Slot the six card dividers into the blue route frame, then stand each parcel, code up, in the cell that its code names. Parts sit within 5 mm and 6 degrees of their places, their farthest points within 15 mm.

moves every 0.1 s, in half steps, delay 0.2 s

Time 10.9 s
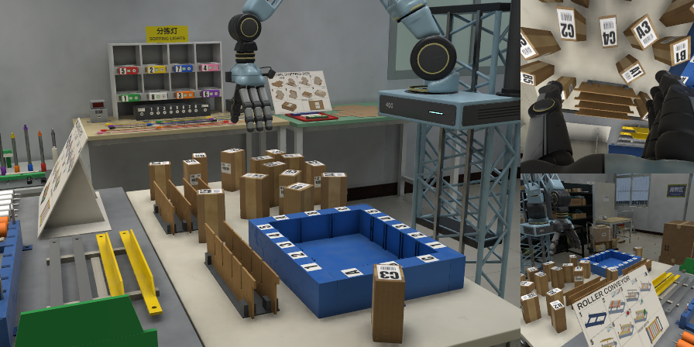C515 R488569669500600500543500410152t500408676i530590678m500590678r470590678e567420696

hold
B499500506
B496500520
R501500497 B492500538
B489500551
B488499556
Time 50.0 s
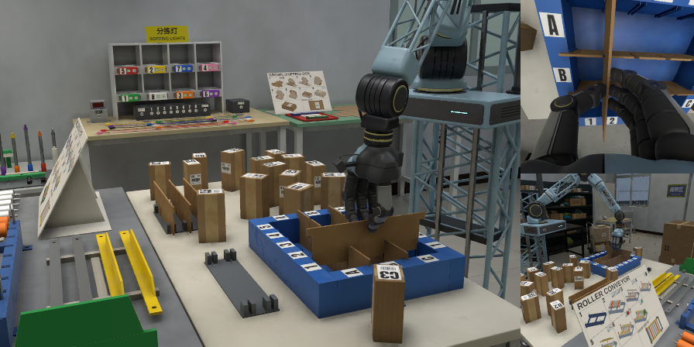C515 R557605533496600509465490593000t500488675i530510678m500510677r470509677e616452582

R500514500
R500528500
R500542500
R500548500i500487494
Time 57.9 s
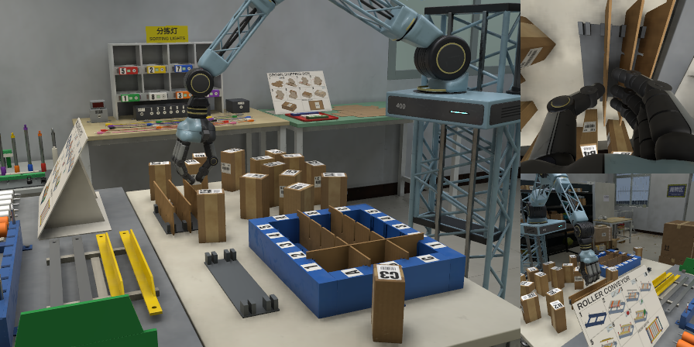C515 R448609649491600497406491466008t500484675i530515678m500515678r470517678e534459670

R501522502t500505500i500495500m500495500r500495500
R500510500t500505500i500495500m500495500
Rt500505500i500495500m500495500r500495500
Rt500500499i500499500m500499500r500495500
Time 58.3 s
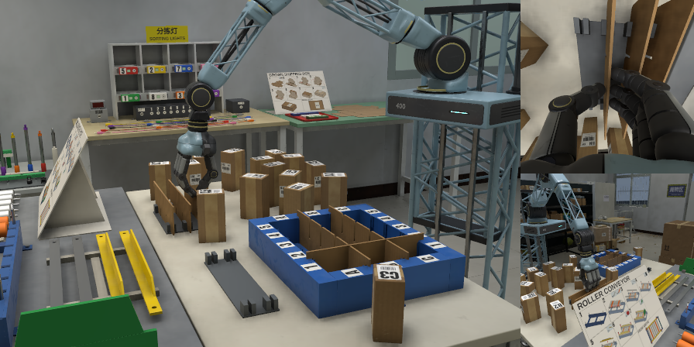C515 R448617649491600497406491466004t500486676i530513678m500513678r470514678e531464669

Rt500505498i500497499m500497499r500498499
Rt500514493i500493497m500493497r500494497
Rt500523489i500489495m500489495r500490495
R500498500t500524488i500488495m500488495r500489495
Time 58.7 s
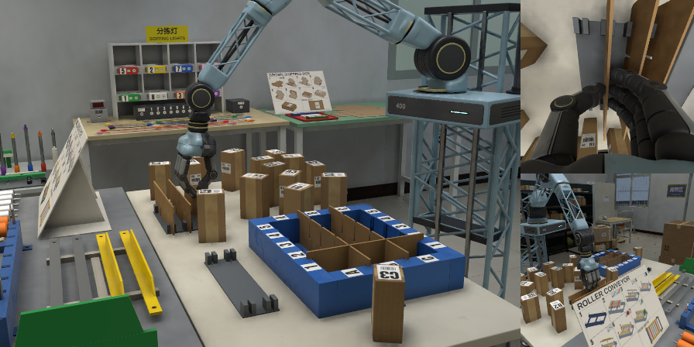C515 R448617649491600497406490466001t500486676i530511678m500511678r470510679e531464669

R500486500r500488495
R500468500i500488495m500488495
R500444500
R500422500
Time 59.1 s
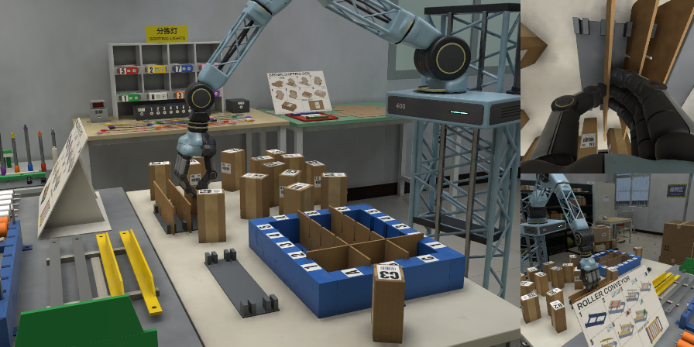C515 R448617649491600497406490466000t500489675i530510678m500510678r470510678e531464669

R500398500
R502378499
R506372495500502500500
R514378484500506500500
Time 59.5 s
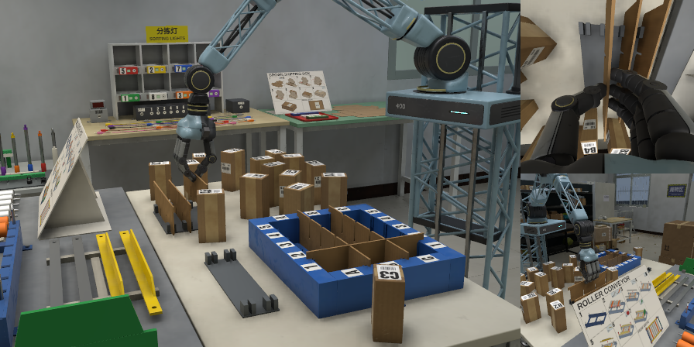C515 R448605649491600497406490466000t500489675i530510678m500510678r470510678e537454670

R532404466499514498500
R550430448499522498500
R573464428499532498500
R588486411499538498500
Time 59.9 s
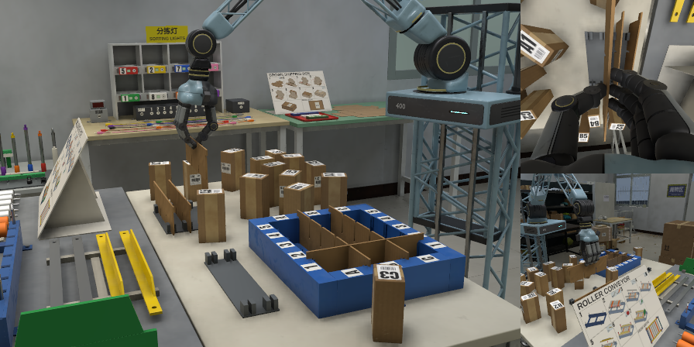C515 R450580647490599496406489469000t500489675i530510678m500510678r470510678e548440669

R598500404500542500500e555464432
R598504402500544500500
R599504403499544498500
R597504403499542498500
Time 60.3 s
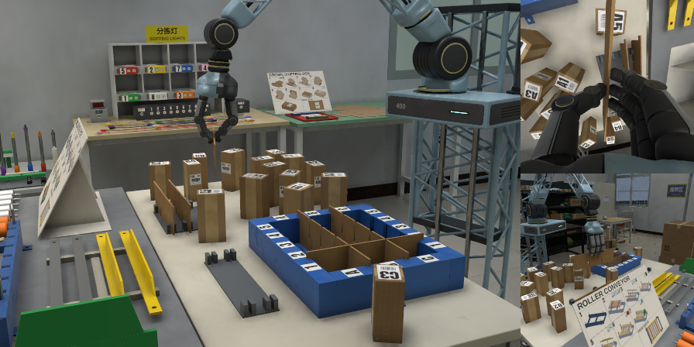C515 R468573629490599498401490496000t500489675i530510678m500510678r470510678e560431657

R596504405500542500500
R595504408498540501500
R595504408498540501500
R593504409499540498500
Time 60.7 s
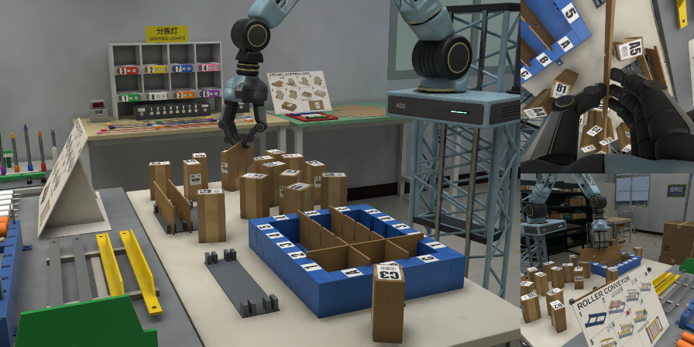C515 R488574609490599501404490526000t500489675i530510678m500510678r470510678e573426642

R592502407499540498500
R595504408498540501500
R593504409498540501500
R593506409500540500500
